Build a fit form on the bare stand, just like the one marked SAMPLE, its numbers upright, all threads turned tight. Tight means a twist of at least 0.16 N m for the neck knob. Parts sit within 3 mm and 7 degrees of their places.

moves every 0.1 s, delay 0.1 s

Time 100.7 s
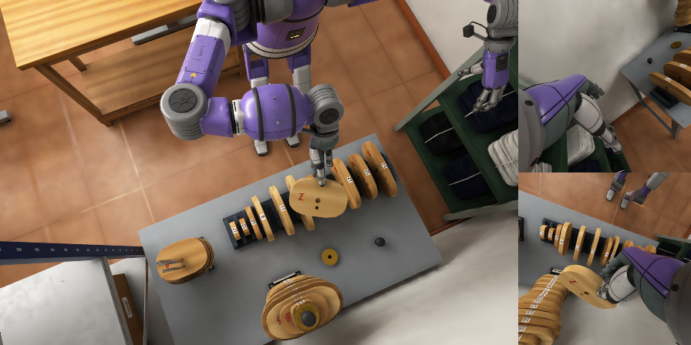C576 R540704293518545412504589546013t515534624i524561625m506561625r490543556e462658320 L654715364500600500470500596096t515512623i521394624m504394625r487393622e642661462

R447483480487487500500
R446482479488488500500
R447483480488490500500
R447483479489490499500
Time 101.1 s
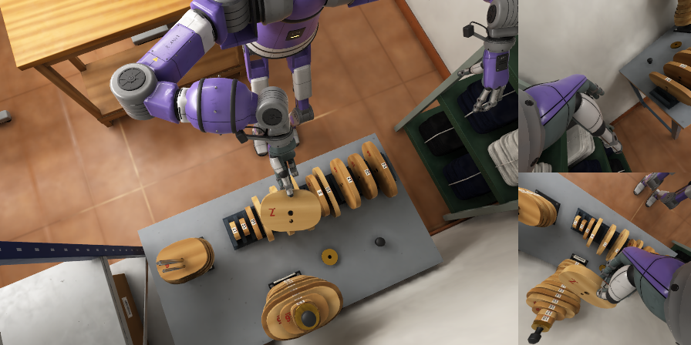C576 R519696284535528411498596529013t515533624i524560625m506560625r490543556e435660333 L654715364500600500470500596096t515512623i521394624m504394625r487393622e642661462

R446482479489490498500
R447483479491491498500
R447484479491492499500
R447487478492493499500
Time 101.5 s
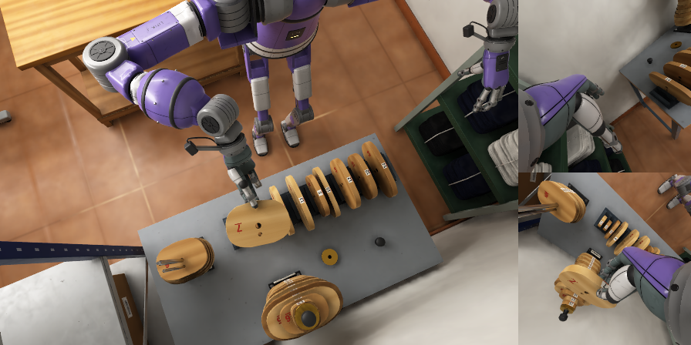C576 R497688275547514413497599515013t515533624i524560625m506560625r490543556e417665352 L654715364500600500470500596096t515512623i521394624m504394625r487393622e642661462

R446489478492493498500
R446493478493493498500
R445496478494494499500
R445500477494495499500
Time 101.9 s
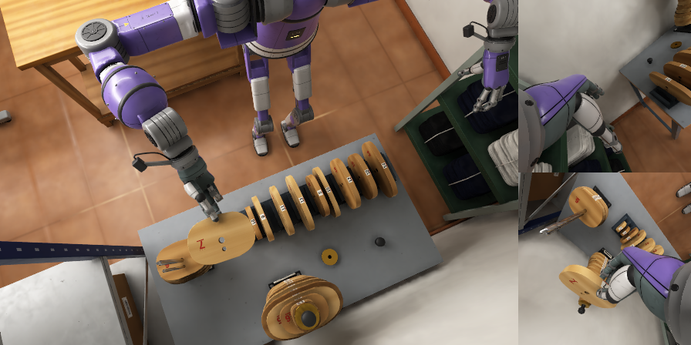C576 R476684266556504417499600504013t515533624i524560625m506560625r490543556e410668365 L654715364500600500470500596096t515512623i521394624m504394625r487393622e642661462

R446503477495495499500
R447507477496496499500
R451509480497498499500
R459510483498499500500
